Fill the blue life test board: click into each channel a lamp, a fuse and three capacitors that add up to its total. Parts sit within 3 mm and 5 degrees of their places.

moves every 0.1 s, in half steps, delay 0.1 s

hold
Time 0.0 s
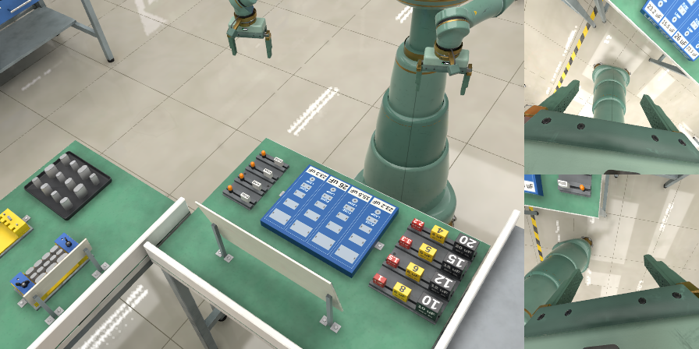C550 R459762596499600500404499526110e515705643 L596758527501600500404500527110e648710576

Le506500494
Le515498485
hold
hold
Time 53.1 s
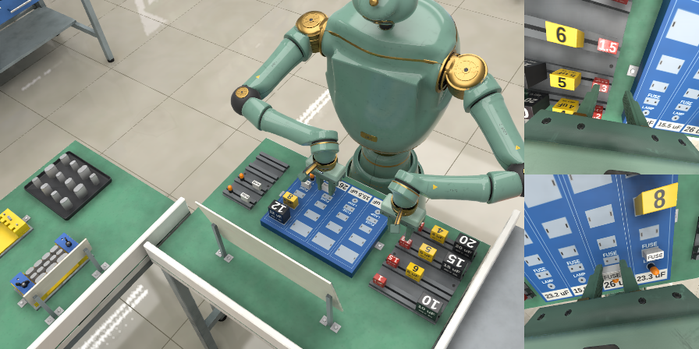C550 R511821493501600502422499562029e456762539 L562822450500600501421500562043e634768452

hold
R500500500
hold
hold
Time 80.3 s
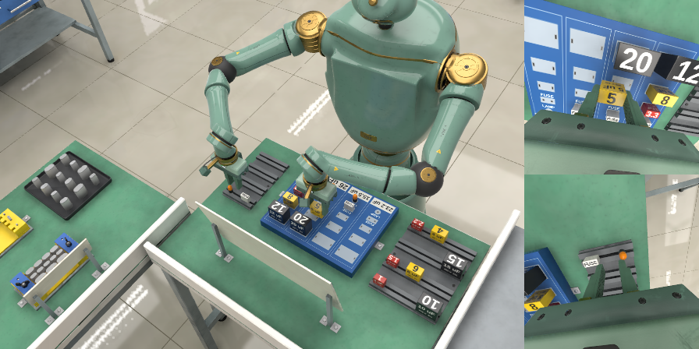C550 R437822508502600501422501562026e437762578 L503819475502600501421501561041e574772460

R485516506 L488506507
L496502502
hold
hold
hold
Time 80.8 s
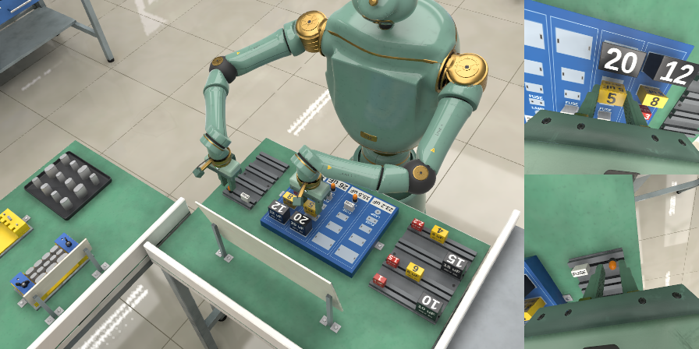C550 R433825509501600501422501562026e437763580 L500821477501600501421500561041e570772463

hold
L503498501
R502498499
hold
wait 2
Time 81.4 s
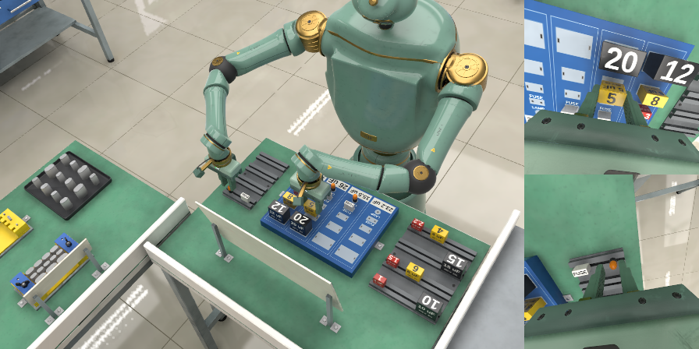C550 R433825509501600501422500562026e437763580 L500820477501600501421500561041e570772462

L500500500
L500504500
L499508503
L501510502
L500510500
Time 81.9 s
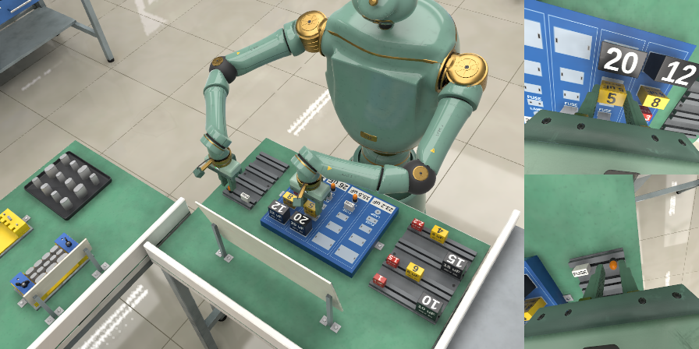C550 R433825509501600501422500562026e437763580 L500822477501600501421500561041e570773463

L500508500
L500508500
L501512502
L500514500
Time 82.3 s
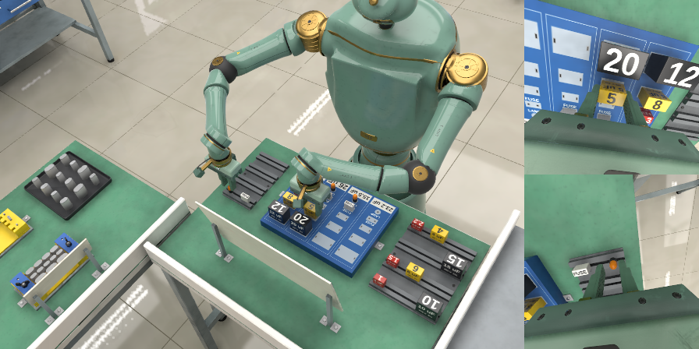C550 R433825509501600501422500562026e437763580 L500823477501600501421501561041e570774463

L500516500
L500518500
L500520500
L500516500
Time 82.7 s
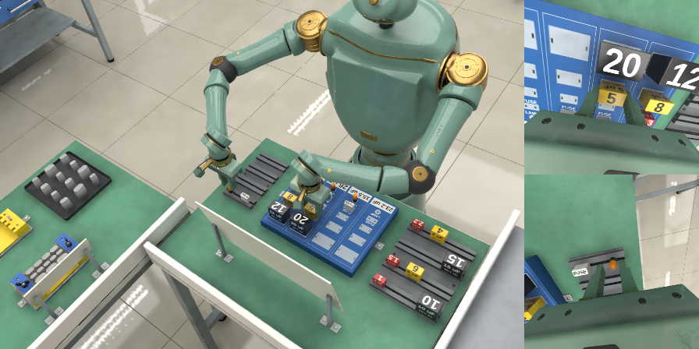C550 R434825509501600501422500562026e437763580 L500825477501600501421501561041e570775464

hold
hold
L500508500
L500502500500500500511
L500500500
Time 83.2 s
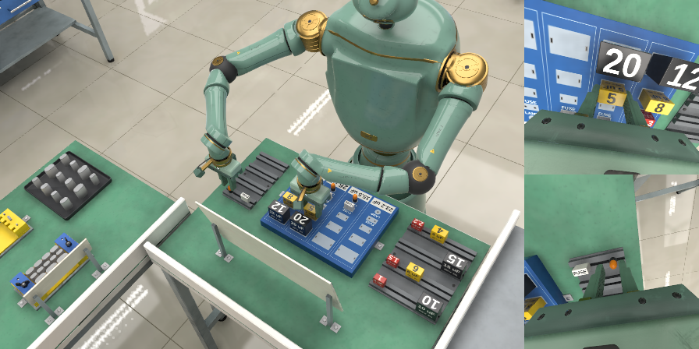C550 R434825509501600501422500562026e437763580 L500825477501600501421501561041e570775464

hold
hold
hold
hold
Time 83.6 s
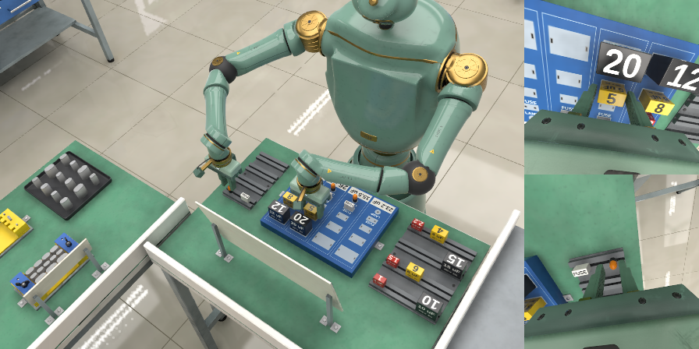C550 R433825509501600501422500562026e437763580 L500825477501600501421501561052e570775464

L501496502
L501480502
L502460499
L509438491
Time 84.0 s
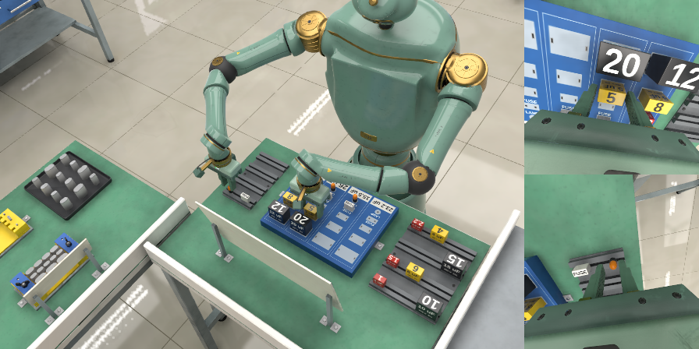C550 R433825509501600501422500562026e437763580 L500823477501600501421501561052e570774463

L520428478e513458473
L538450453e536474470
L555484428e557496467
L568510410e574510468
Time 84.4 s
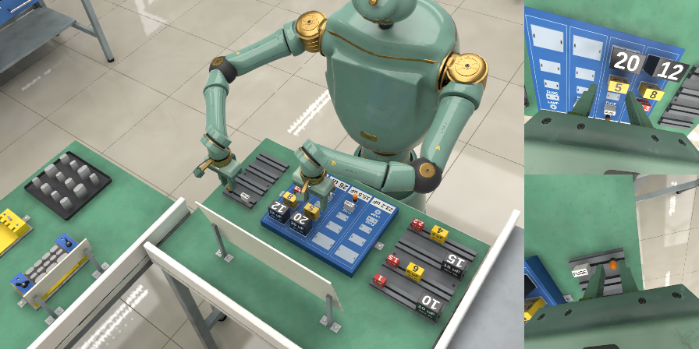C550 R433825509501600501422501562026e437763580 L504811472501600501421500561052e574767458

L576520399500500500491e580518471
L578522395e579518479
L579522397e576516485
L579522397e569512489
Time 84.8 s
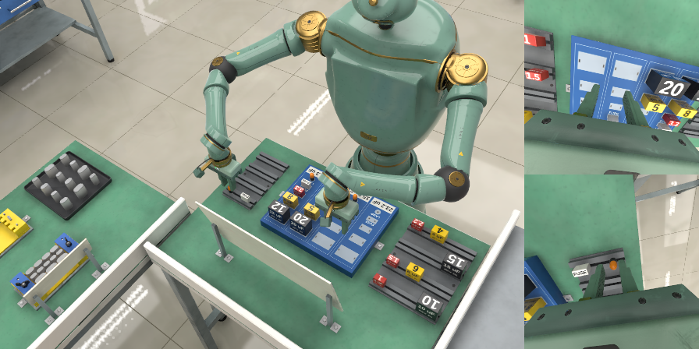C550 R433825509501600501422500562026e437763580 L519815451501600501421500562043e590770452

L577522398e560510493
L576524401e553510497
L571524408e540508499
L554524431
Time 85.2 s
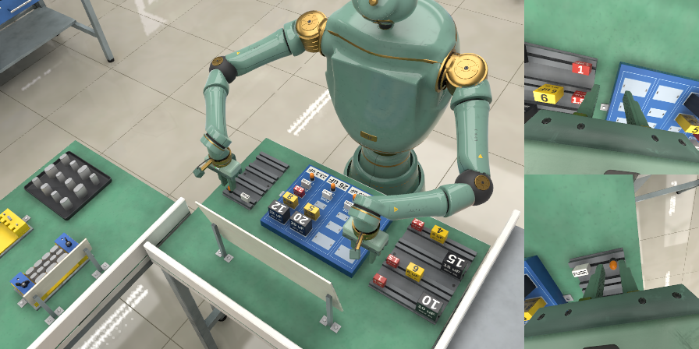C550 R433825509501600501422500562026e437763580 L535819430501600502421500562043e604772450

L530518459
L515510481
hold
hold
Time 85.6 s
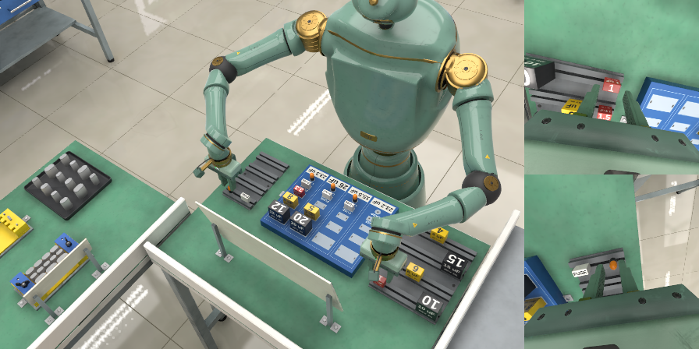C550 R433825509501600501422500562026e437763580 L544823419501600501421500562043e608773451

hold
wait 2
L498498501
L496498502
hold
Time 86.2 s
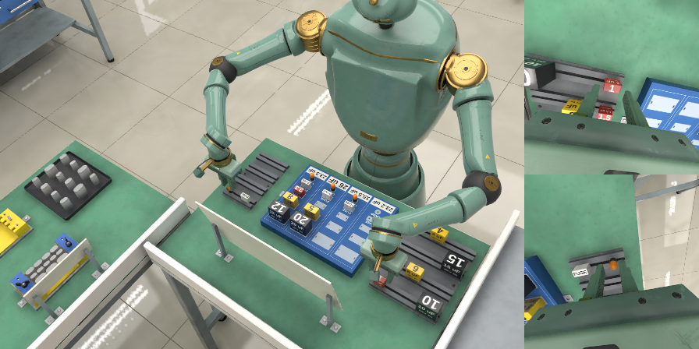C550 R433825509501600501422500562026e437763580 L544823419501600501421500562043e608773451

hold
hold
L502508499
L503518496
L504528498
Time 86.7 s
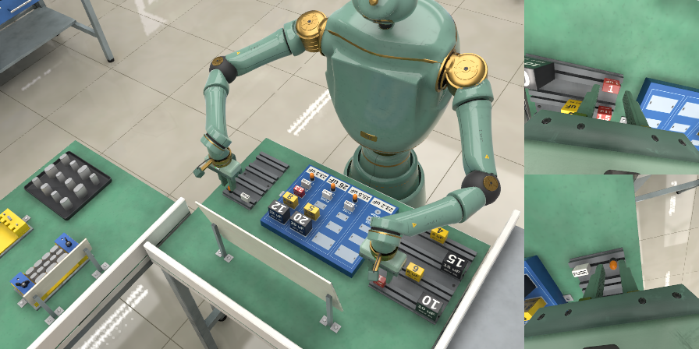C550 R433825509501600501422500562026e437763580 L543824419501600501421500562043e607774451

L502532499
L500526500
L501516502500500500460
L501506502499500498460
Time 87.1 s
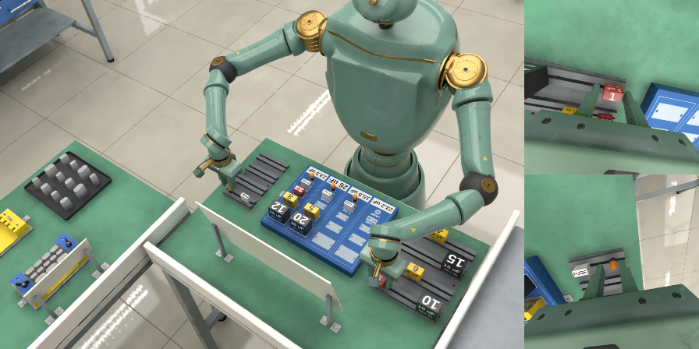C550 R433825509501600501422500562026e437763580 L543830419501600501421500562043e607776452

L501500502500500500460
L500498500
hold
hold
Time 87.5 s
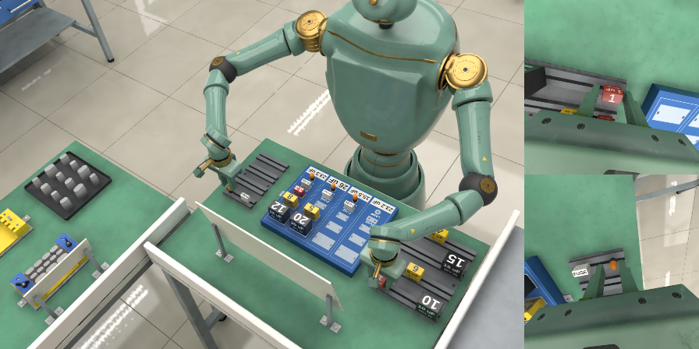C550 R433825509501600501422500562026e437763580 L544831419501600501421500561043e607777452

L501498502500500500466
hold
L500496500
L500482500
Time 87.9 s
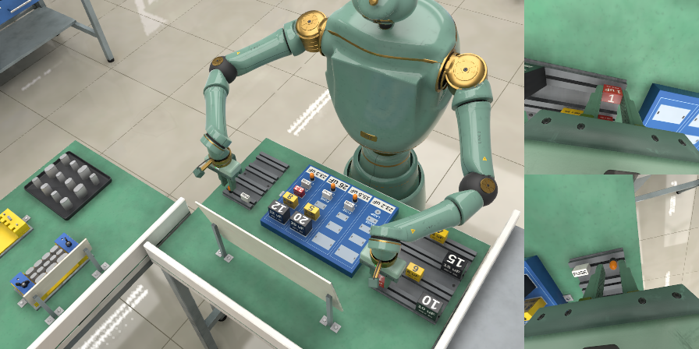C550 R433825509501600501422500562026e437763580 L544831419501600501421500561031e607777452

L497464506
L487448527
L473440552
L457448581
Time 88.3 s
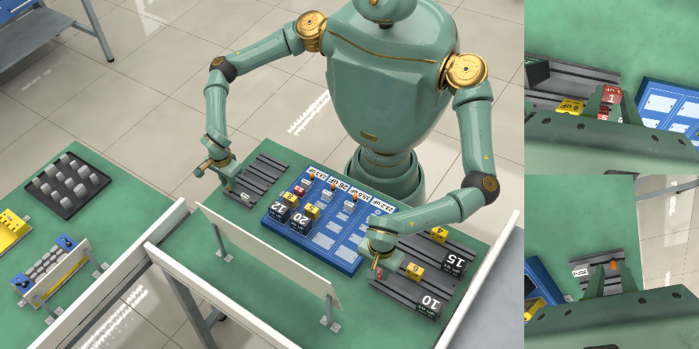C550 R433825509501600501422500562026e437763580 L541823423501600501421500561032e607774451

L447464601
L441476610
L440482613e448496505
L439482616e440494507
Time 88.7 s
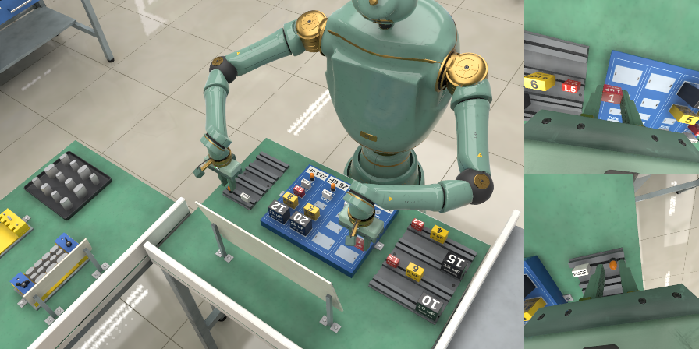C550 R433825509501600501422500562026e437763580 L530816443501600500421501561031e602770450

L440482613e435490510
L438482614e429486515
L441484610e424486520
L446486603e426486523
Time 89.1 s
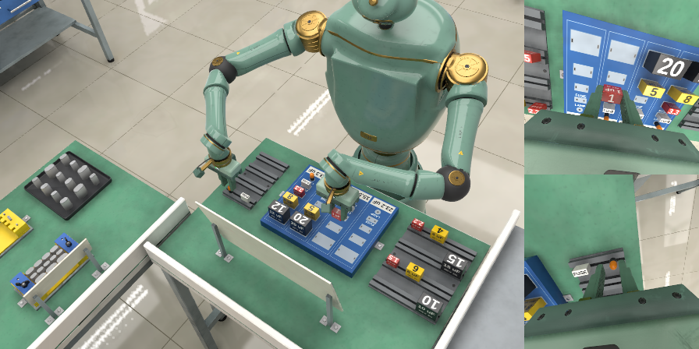C550 R433825509501600501422500562026e437763580 L517812467501600501421501561031e589768452

L454492592e434492528
L464520569e452516530
L478550543e475538529
L489558522e492544523
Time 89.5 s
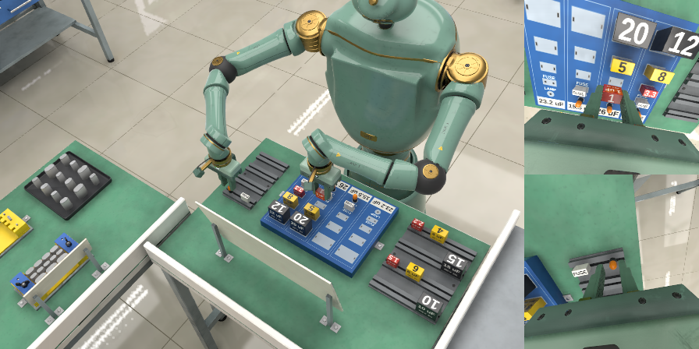C550 R433825509501600501422500562026e437763580 L508814484502600501421501561031e575767458

L497544506e501534515
L501524502e504520507
Le502508504
L500500500500498500500
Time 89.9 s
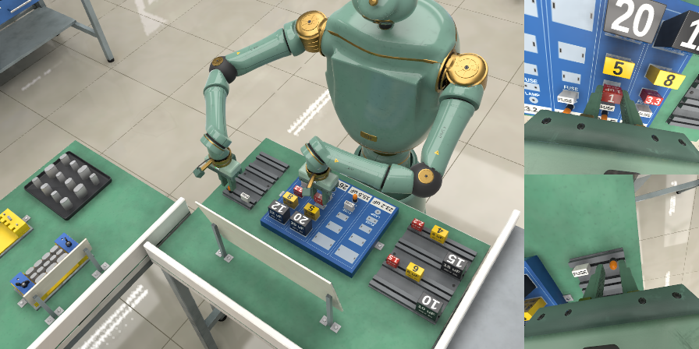C550 R433825509501600501422500562026e437763580 L507822486501600501421500561031e574774461

hold
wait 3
L503500501
L504500500
hold
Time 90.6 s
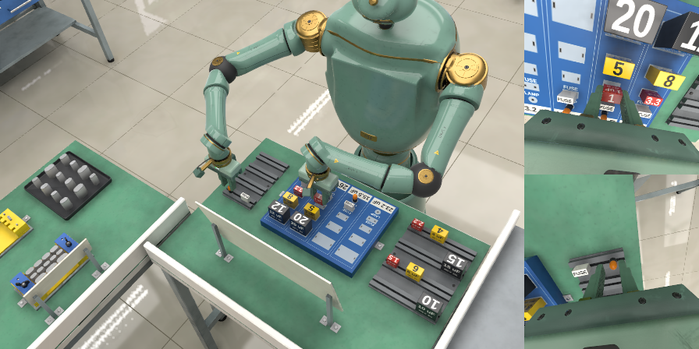C550 R433825509501600501422500562026e437763580 L507822486501600501421500561031e574775461

hold
L500498500
hold
R501502502 L501500502
R498506501 L500504504500502500500
R496508502 L500508504
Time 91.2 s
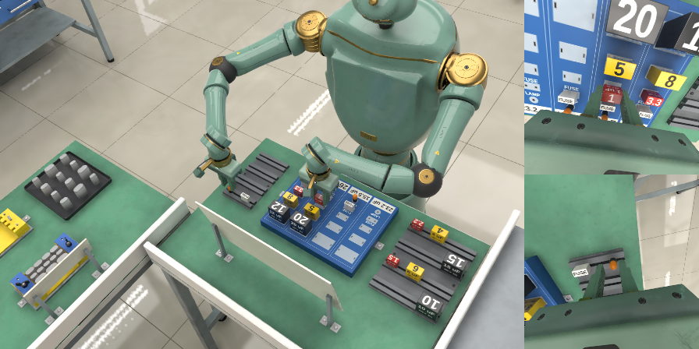C550 R433825509501600501422500562026e437763580 L507822486501600501421500561031e574775461

R498510501 L499510503
R501510502 L500510500
R501510502 L500508500
R501510502 L502508499
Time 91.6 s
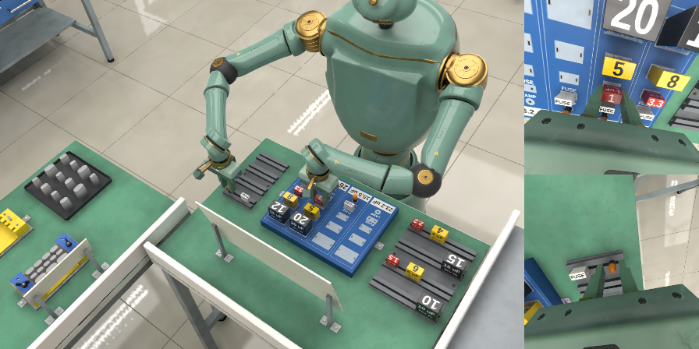C550 R433827509501600501422500562026e437764580 L507825486502600501421501561031e574776462

R500510500 L501512502
R500510500 L500514500
R500512500 L500514500
R500512500 L500516500
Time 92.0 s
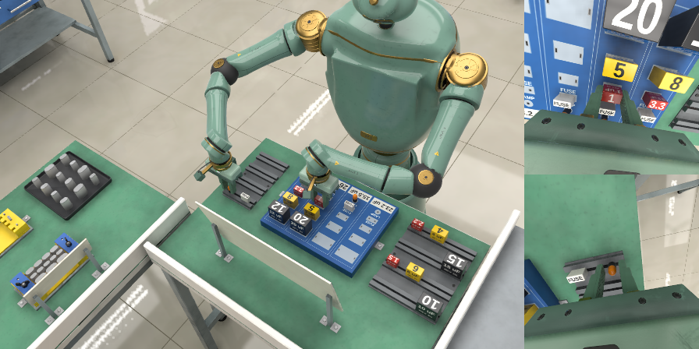C550 R433830509501600501422500562026e437765580 L507826486501600501421501561031e574777462

R500512500 L500520500
R499508498 L500518500
hold
hold
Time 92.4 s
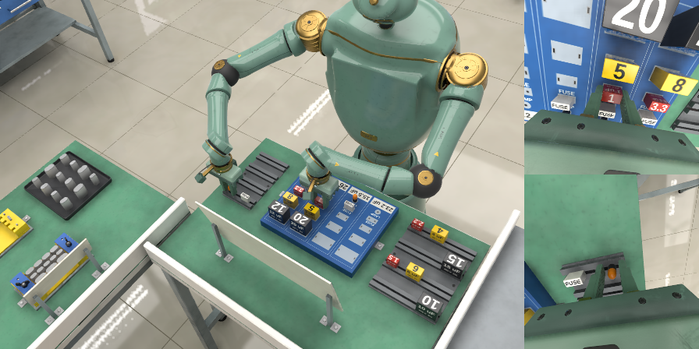C550 R433832509501600501422500562026e438766579 L507827486501600501421501561031e575778463

R500500500
hold
R500500500500502500474 L500510500
L500504500
L500500500500500500511
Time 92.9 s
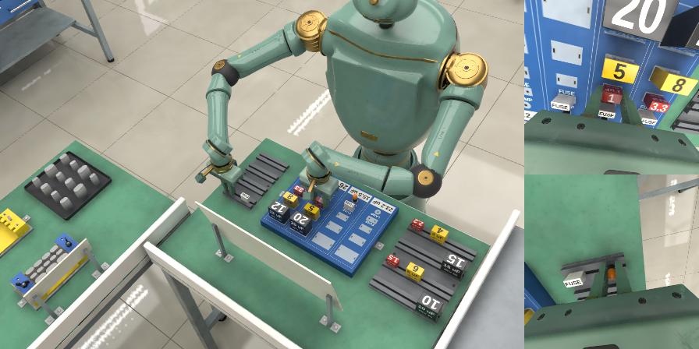C550 R433832509501600501422500563014e438766579 L507827486502600501421501561031e575778463

hold
hold
L501498502
R500488500 L501486502
R500468500 L501468502
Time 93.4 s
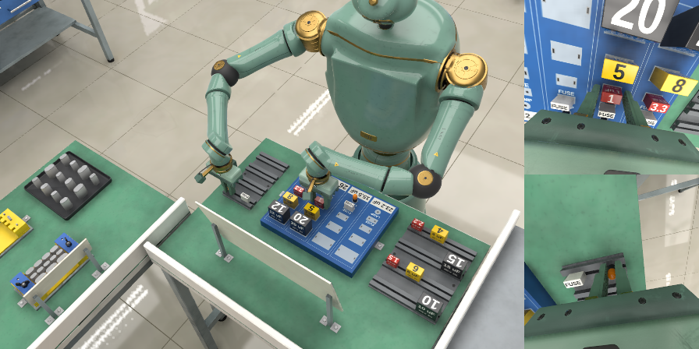C550 R433832509501600501422500563014e438766580 L507827486502600501421501561042e575778463

R512440496 L505444493
R529416491 L516422478e509448470
R560420484 L535428454e532454463
R594450473 L556460425e563476460
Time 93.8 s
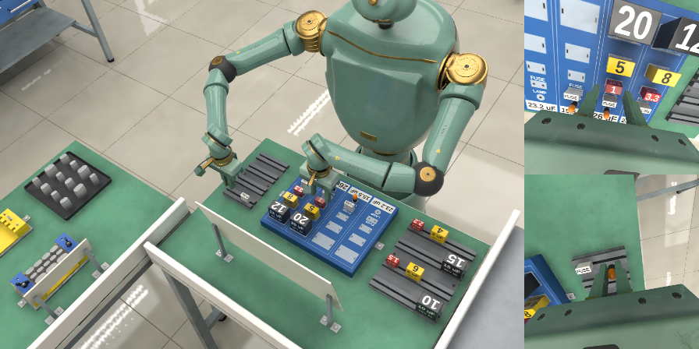C550 R436821508501600500422501563014e436761579 L508816484501600501421501561042e575770459

R620476466503498501500 L572488401e585496464
R633490461 L580504390e595508470
R633496461 L580508390e593508478
R633498461 L582510389e589508485
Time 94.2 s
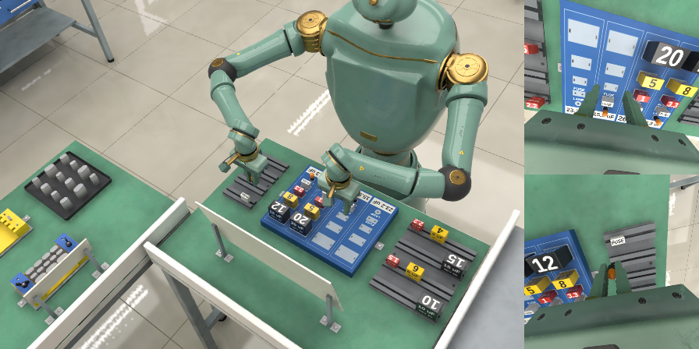C550 R459814501500600501422499562014e438758569 L522811465501600501421500561042e591768451

R633496461 L580508390497500499526e582506493
R633496461 L582508389e573506497
R633496461 L581508387
R632498464 L580510390
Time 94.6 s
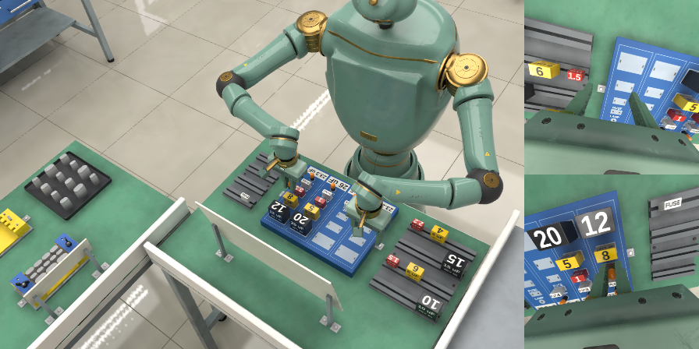C550 R487813493500600502422499562014e446758551 L539813441501600501421500561068e609769449

R633496461e577498414 L580508390500500500500
R633496461e588502418 L580506390
R633498461e596500424 L578508391
R633500461e604498431 L578510391
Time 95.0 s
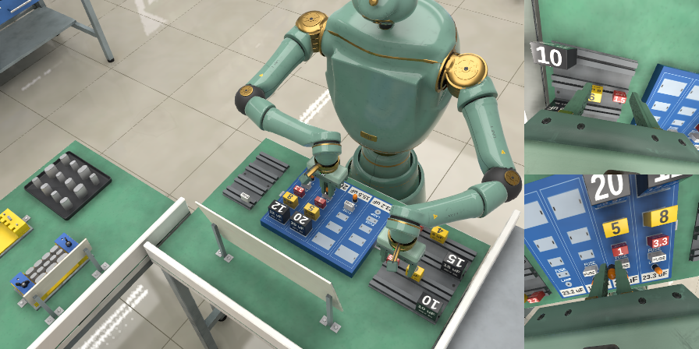C550 R515813484500600502422499562014e463757532 L556815418501600502421499562068e619769450

R628512464e608508443 L565510409
R612532468e603524459 L544510438
R583546477e581534478 L522508465
R544550488e546536494 L507502487
